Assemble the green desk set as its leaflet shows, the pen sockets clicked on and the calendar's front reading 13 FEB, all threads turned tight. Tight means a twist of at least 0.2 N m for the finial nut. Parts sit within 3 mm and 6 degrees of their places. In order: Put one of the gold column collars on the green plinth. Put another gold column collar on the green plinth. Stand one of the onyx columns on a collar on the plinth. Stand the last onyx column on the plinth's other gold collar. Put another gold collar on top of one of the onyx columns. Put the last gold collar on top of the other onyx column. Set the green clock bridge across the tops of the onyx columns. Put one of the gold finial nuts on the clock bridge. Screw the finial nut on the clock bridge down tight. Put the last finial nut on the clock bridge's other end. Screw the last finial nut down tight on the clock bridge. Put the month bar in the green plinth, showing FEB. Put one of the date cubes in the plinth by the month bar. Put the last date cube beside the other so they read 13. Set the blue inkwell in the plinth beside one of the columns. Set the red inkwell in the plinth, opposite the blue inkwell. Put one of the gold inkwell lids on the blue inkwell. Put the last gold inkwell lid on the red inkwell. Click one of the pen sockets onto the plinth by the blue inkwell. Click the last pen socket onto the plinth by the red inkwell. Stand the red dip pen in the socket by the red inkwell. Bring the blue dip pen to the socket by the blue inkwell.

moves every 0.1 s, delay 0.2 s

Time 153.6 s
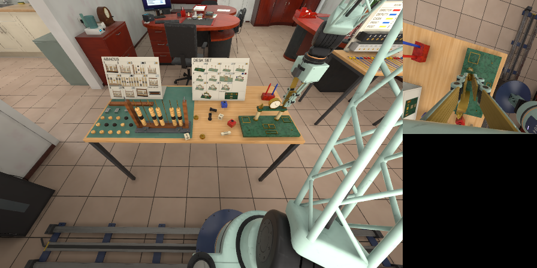C552 R630633413500600500506500400014e593471331

R500499500500542500500
R500499500500542500500
R500499500500541501500
R500499500500541500500
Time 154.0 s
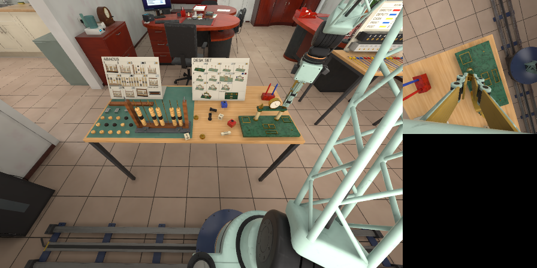C552 R630633413501600500440500420014e593471331

R500499500500541500500
R500499500500541500500
R500499500501541500500
R500499500500542500500
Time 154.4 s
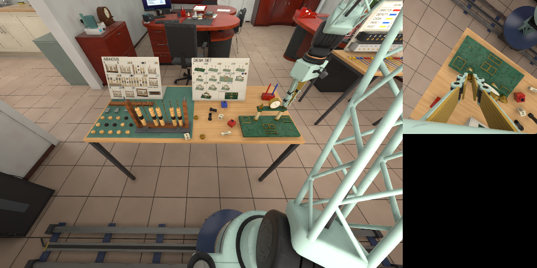C552 R630633413500600500407500463014e593471331

R500499500500535500500
R500499500500523500500
R500499500501511500510
R500499500500504500508
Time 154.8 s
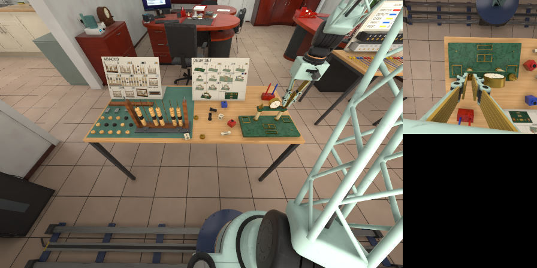C552 R630633413500600500402500520014e593471331

R500499500500501500500
hold
hold
hold
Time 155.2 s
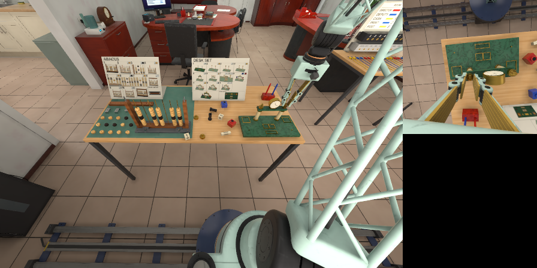C552 R630632413500600500403500523022e593471331

R500500500500483500500
R500500500500465500500
R500500500500458500500
R500500500500458500500
R500500500500459500500
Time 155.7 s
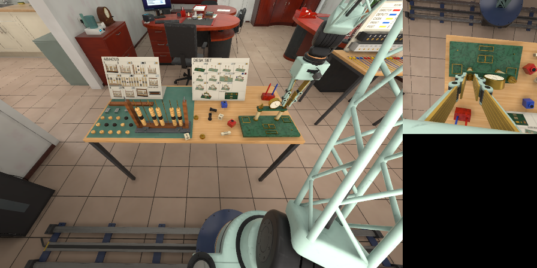C552 R630632413500600500400500498022e593471331

R500500500500459500500
R500500500500459500500
R500500500500458500500
R500500500500458500500
